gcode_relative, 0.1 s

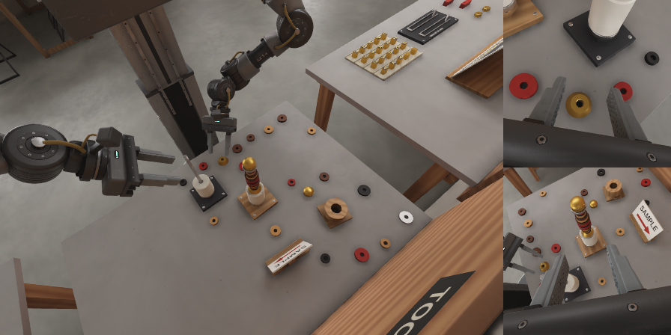R 458 -153 348, 17 68 -71, 97 -25 0, 47. L 274 0 69, 47 -52 -71, -73 -68 1, 50. Base. Camera 788 -123 756, -48 22 -85, 57 81 -11

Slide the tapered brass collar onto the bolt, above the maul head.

T2 G91 G1 X-0.1 Y0.1 Z-1.7
